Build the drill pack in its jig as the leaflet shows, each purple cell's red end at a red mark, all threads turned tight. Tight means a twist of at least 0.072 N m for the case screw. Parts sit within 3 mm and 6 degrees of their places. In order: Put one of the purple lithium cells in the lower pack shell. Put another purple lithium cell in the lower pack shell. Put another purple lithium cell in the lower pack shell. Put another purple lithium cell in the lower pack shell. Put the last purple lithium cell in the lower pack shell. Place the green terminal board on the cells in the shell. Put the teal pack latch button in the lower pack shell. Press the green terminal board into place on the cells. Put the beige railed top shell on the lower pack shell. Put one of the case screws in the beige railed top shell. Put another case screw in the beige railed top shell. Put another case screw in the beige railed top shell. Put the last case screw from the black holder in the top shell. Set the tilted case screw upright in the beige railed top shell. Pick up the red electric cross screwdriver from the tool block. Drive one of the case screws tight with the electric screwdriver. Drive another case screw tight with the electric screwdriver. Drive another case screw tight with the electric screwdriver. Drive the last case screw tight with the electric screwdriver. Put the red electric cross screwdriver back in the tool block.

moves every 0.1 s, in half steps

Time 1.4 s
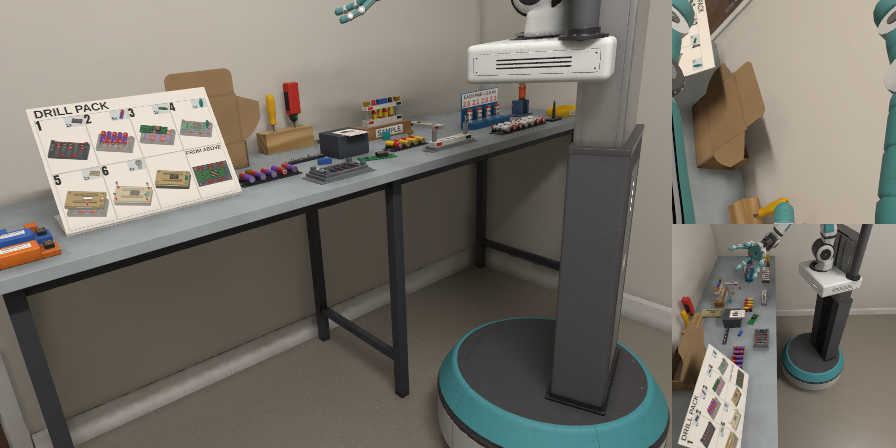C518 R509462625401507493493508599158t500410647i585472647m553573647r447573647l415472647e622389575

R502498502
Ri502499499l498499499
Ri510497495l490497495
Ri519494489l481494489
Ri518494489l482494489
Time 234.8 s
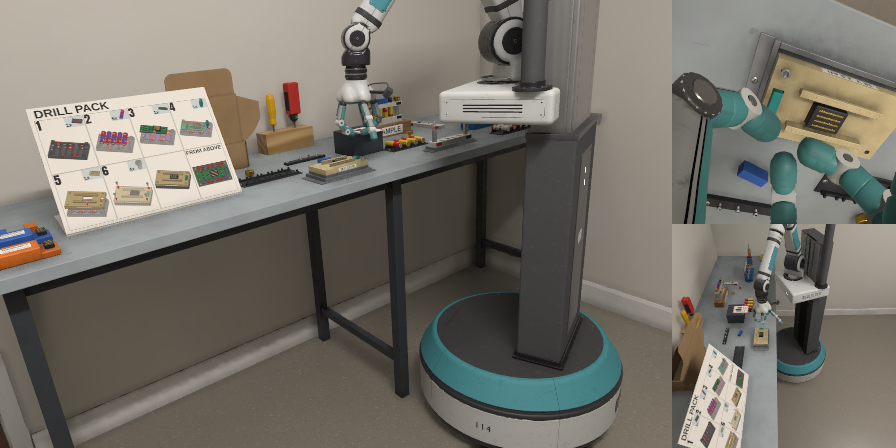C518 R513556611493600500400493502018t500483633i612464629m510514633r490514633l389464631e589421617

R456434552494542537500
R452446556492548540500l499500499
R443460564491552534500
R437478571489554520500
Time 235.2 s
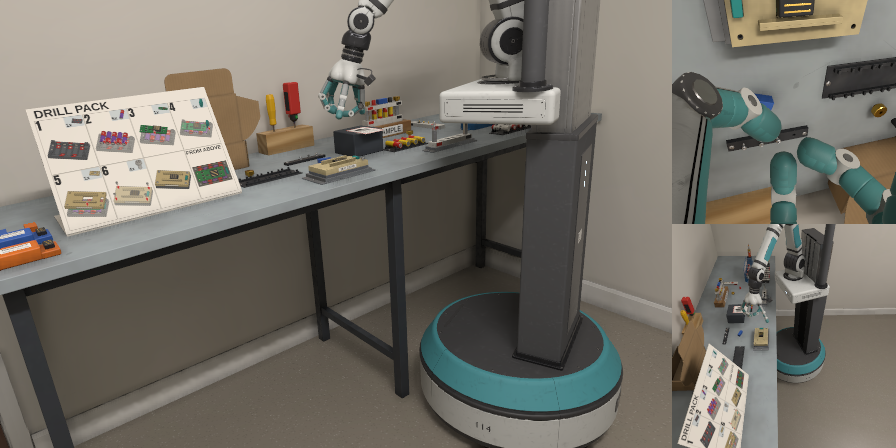C518 R500544623466594501413468538018t500483633i612464629m510514633r490514633l387464629e599419620

R431494574487554510500
R433512574486554504500
R438528569484554501500l498499498
R447552559484550490500
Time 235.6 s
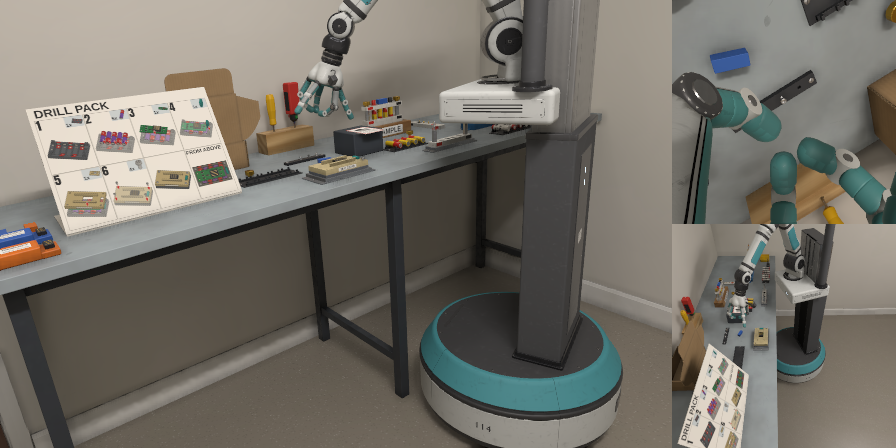C518 R485546639464593505438472573018t500483633i612464629m510514633r490514633l388464631e585423624

R457572547484544478500
R462580539485540468500l500500499
R464578538486536464500
R464580538491532467500
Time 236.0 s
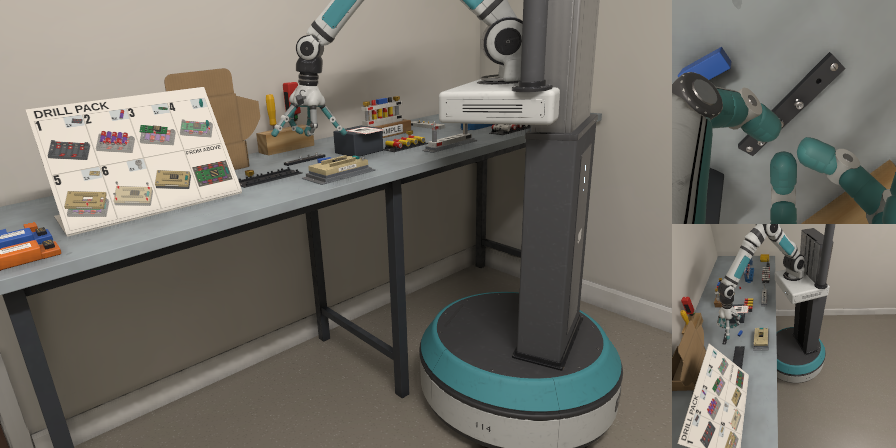C518 R475564648488599502461493592018t500483633i612464629m510514633r490514633l389464631e561438631

R468578538494528477500l497499497
R481552523496518488500l496499496
R497520507l496499496
R502502500l496499496
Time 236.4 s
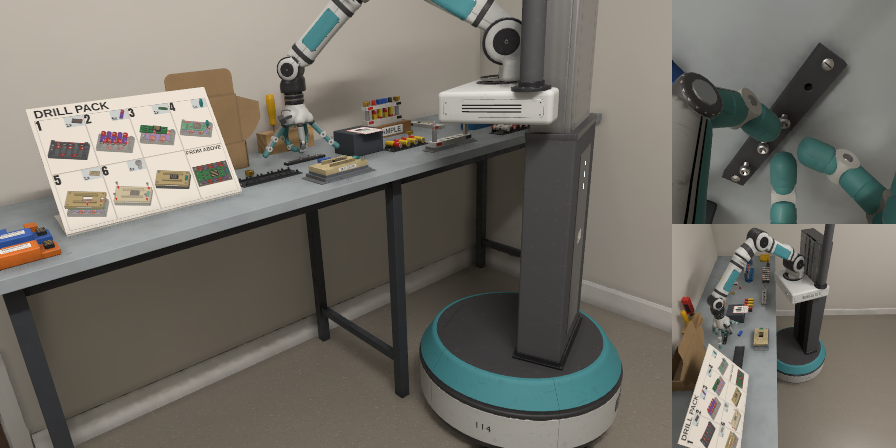C518 R471576653501600500474500597018t500483633i612464629m510514633r490514633l390464632e550451635

hold
Rl496499496
R502498500
R504500499l496499496
R504508499
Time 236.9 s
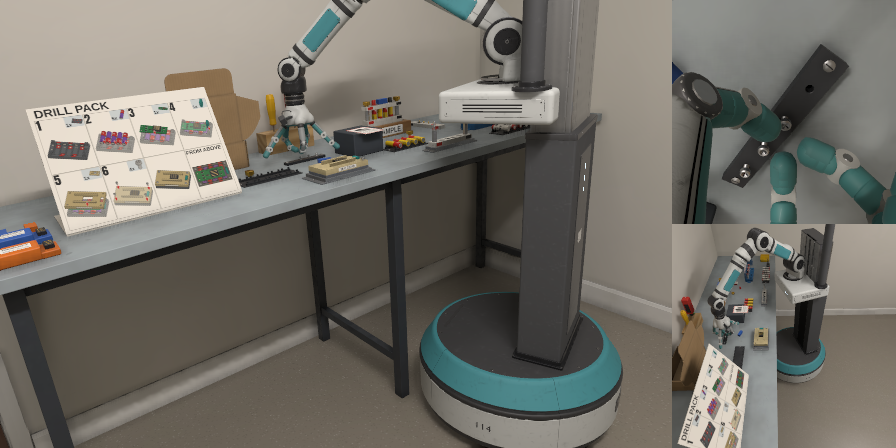C518 R471576653500600500473500596018t500483633i612464629m510514633r490514633l389465631e550451635

R502518500
R502518500
R502510500
R502504500
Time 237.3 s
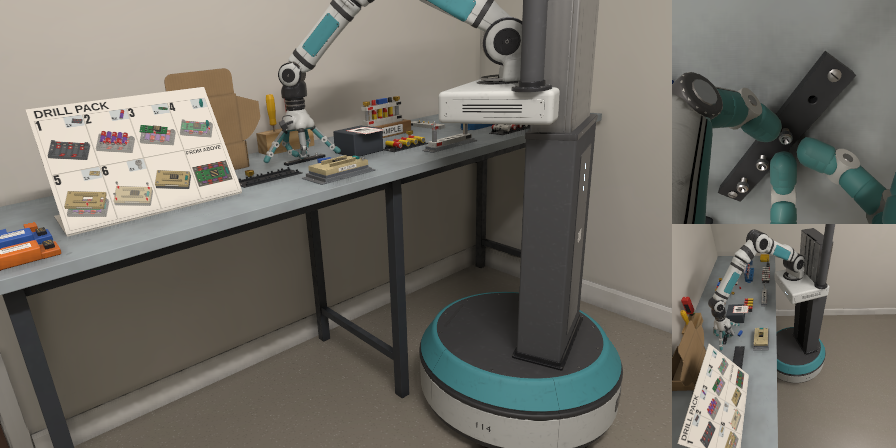C518 R471580653500600500473500596018t500483633i612464629m510514633r490514633l389464631e548453635

hold
hold
hold
Rt500504500m498497500r503497500l499499498
Rt500505500m497496500r504496500
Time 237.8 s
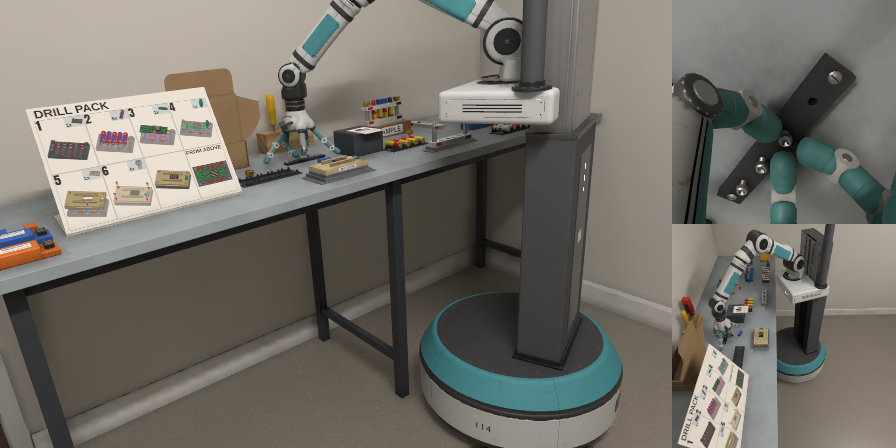C518 R471580653500600500473500596015t500485633i612464629m509513633r491513633l389464631e548453635

Rt500505500r504496500
Rt500505500m497496500r503495499
Rt500505500m497496500r503495499
Rt500505500m497496500r503495499
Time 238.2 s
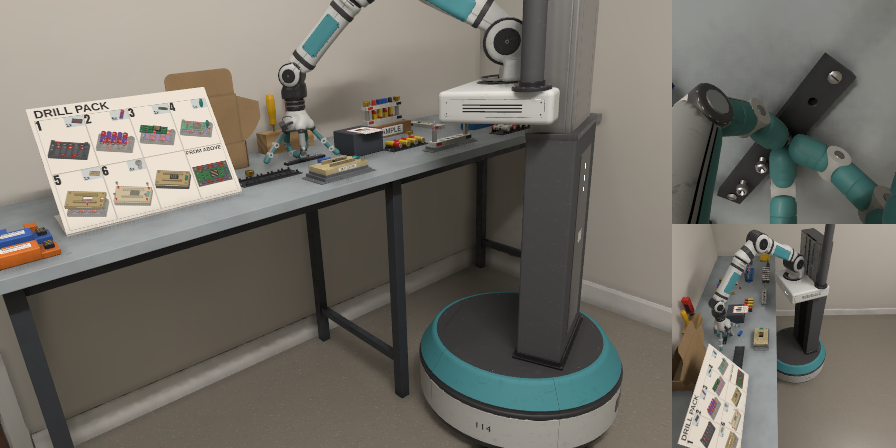C518 R471580653500600500473500596005t500490633i612464629m507509633r493508633l391465633e548453635

Rt500501500r503497500
Rt500502498i499500501m498498498r502499498l497499497
Rt500503496i496501504m497498496r503498496l499500500
Ri494502505l502501502
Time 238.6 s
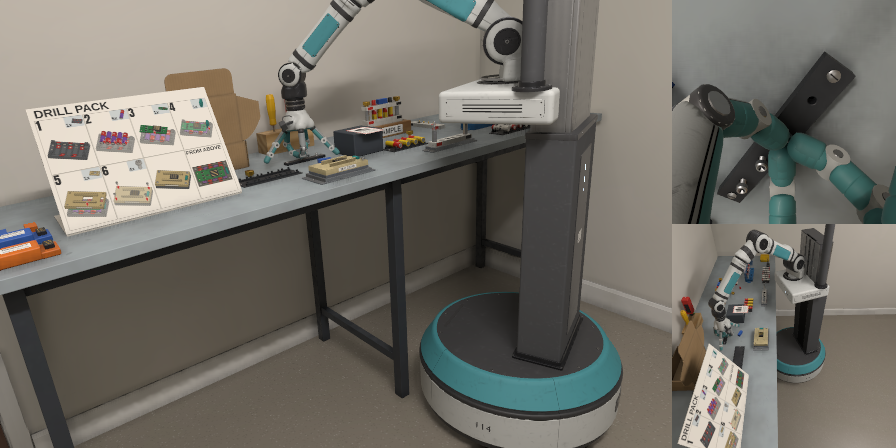C518 R471580653500600500473500596004t500491632i611464631m507508633r493507633l391465633e548453635

Rt500503497i494502505l504501503
Rt500503498i494502505m497498498l505502504
Ri494502505
Ri494502504l505502504
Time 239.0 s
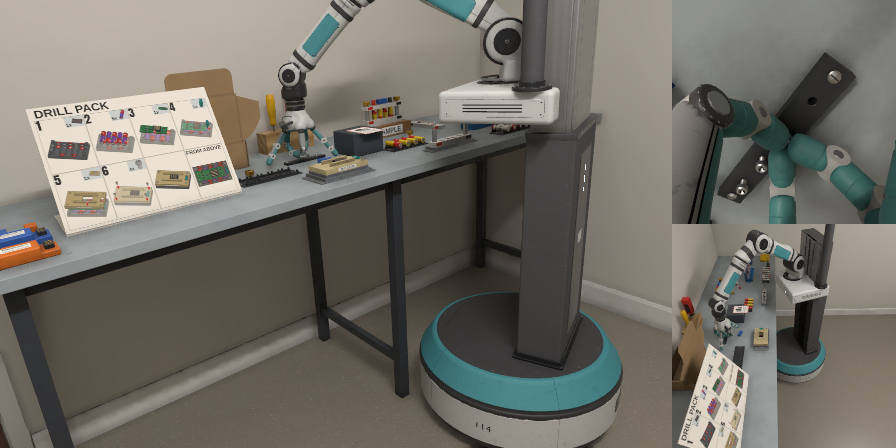C518 R471580653500600500473500596004t500491632i604466637m507508633r493507633l396467637e548453635

Ri494502504l505501503
R502496500i494502504
R502494500i494502504l501500501
R502488502l503501502
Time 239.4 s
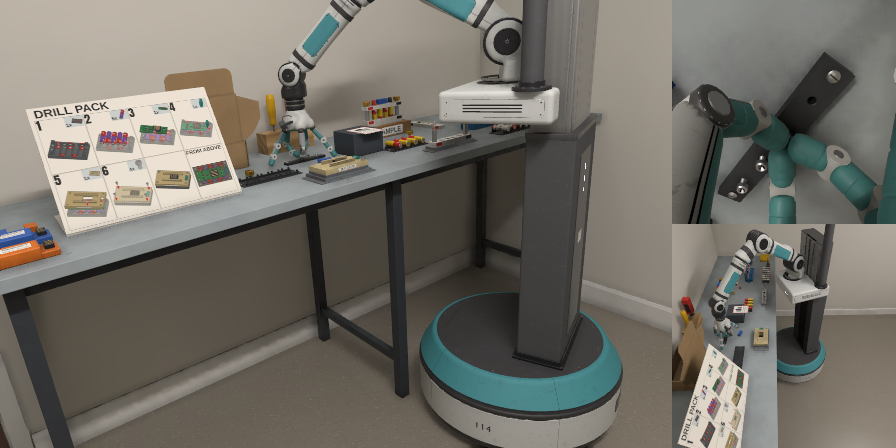C518 R471580653500600500473500596004t500491632i597469642m507508633r493507633l400467639e548453635

R504482501
R504480499l499500499
R502480500
R502478500
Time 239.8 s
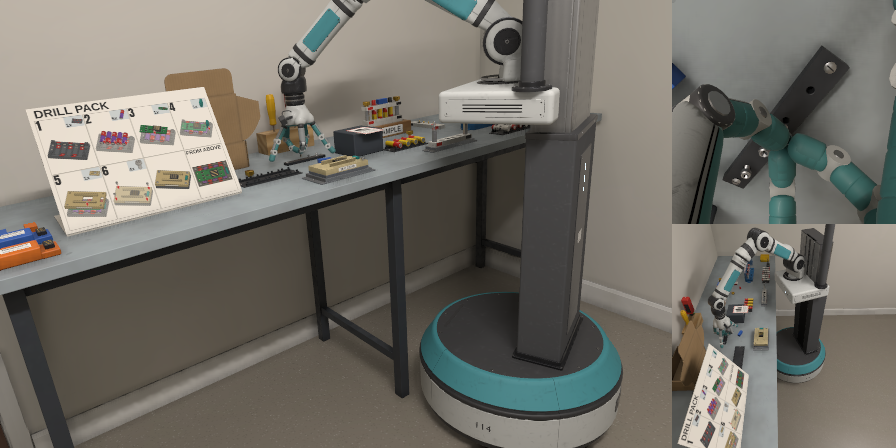C518 R471576653500600500473500596004t500491632i595469643m507508633r493507633l404469642e550451635

R502478502
R508468487501504506500
R516450459503510516500
R523440442504514526500
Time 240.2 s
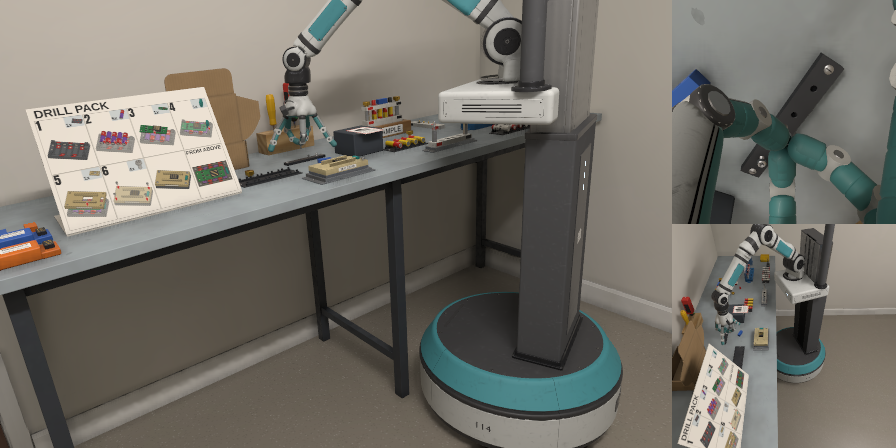C518 R473567647492600502478497598004t500491632i595469643m507508633r493507633l403468642e555444632

R523444444503518534500
R523450444500520538500
R524454437494524539500
R527462427489526530500
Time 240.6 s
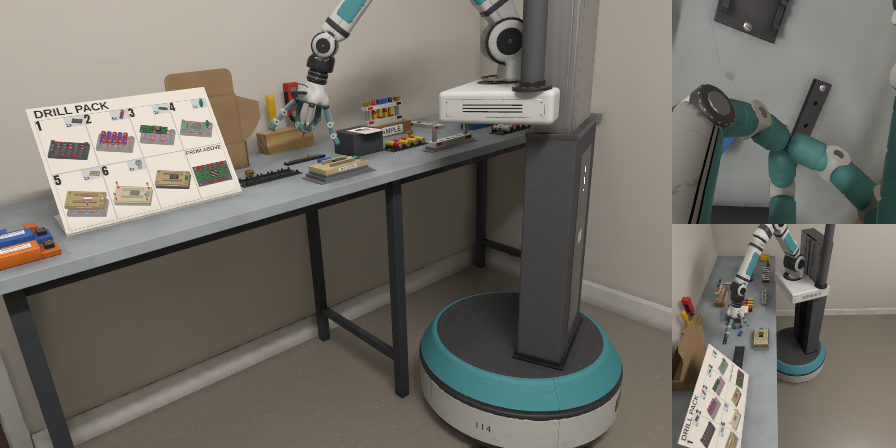C518 R477557633464593503497495600004t500491632i595469643m507508633r493507633l403468642e572430624

R529478416484528517500
R530490410481528507500
R530496410480528499500
R528504412482528489500
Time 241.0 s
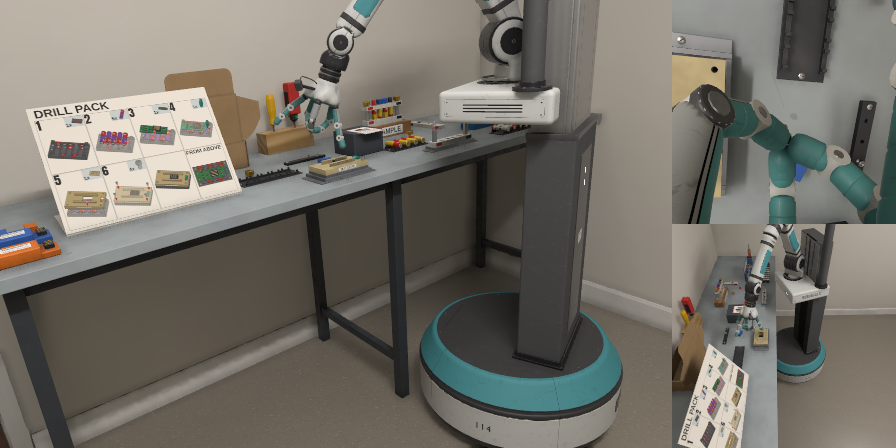C518 R484555614462592499519509598004t500491632i595469643m507508633r493507633l403468642e580425618

R525512417484524476500m497497497r503498498
R522520424490520465500
R518526434496518460500
R518534436498516462500
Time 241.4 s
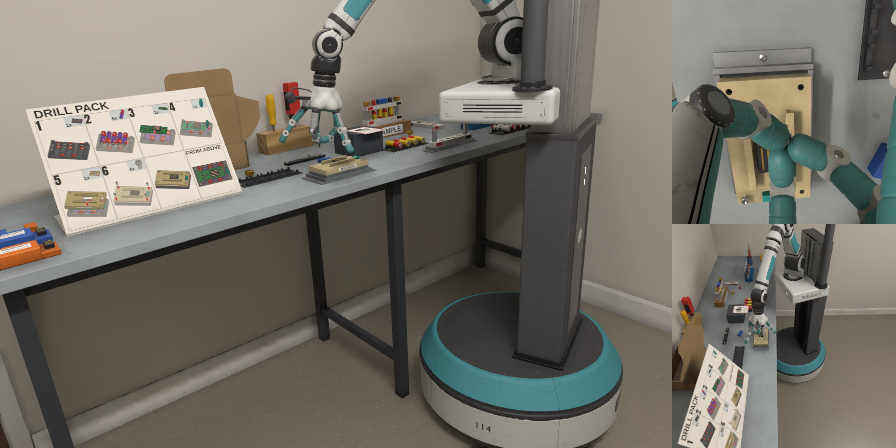C518 R489560597487599499536506593004t500491632i595469643m507508633r493507633l402468642e573429612

R521540430501512467500
R519534440503506479500t500501499i500500499m497498497r502499499l495498496
R510520472501502492500i502499498l494498495
R504508497i504499498r503499498l493498495
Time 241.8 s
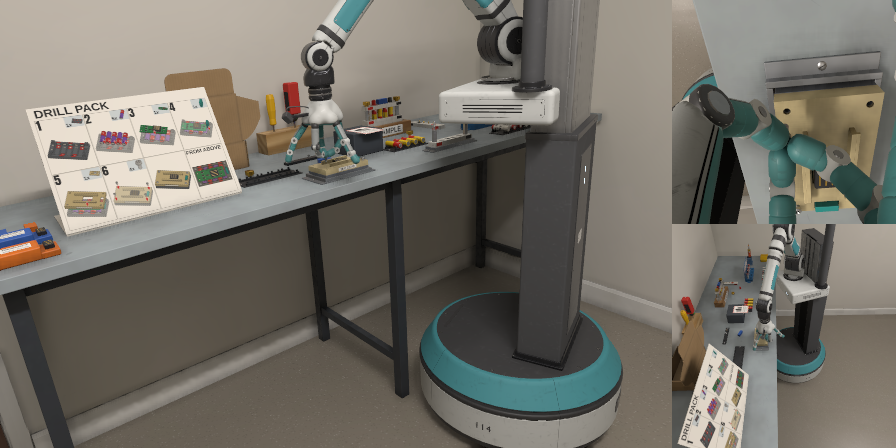C518 R492567588500600501541500591004t500491633i595469642m507508632r493507633l402468641e565435606

Ri504499498
hold
hold
R502506500
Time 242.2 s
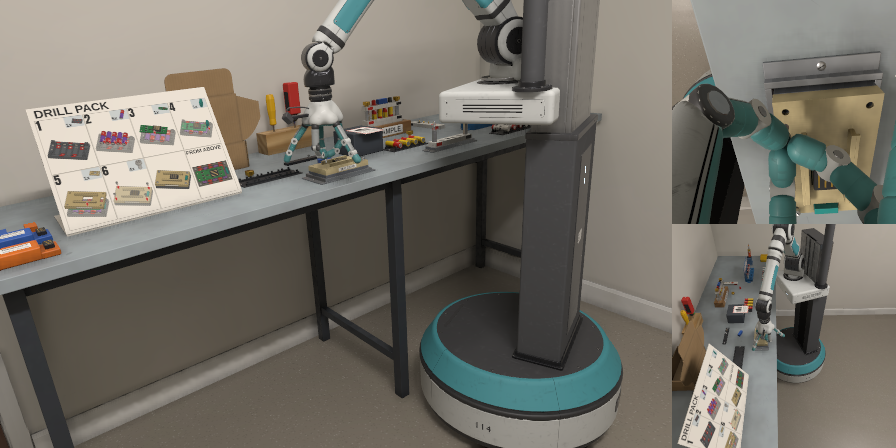C518 R492568588500600500541500591004t500491633i598468640m507508632r493507633l398467638e565435606

R502512500t500502498m498499499r503498498
R502514500
R502512500
R502510500
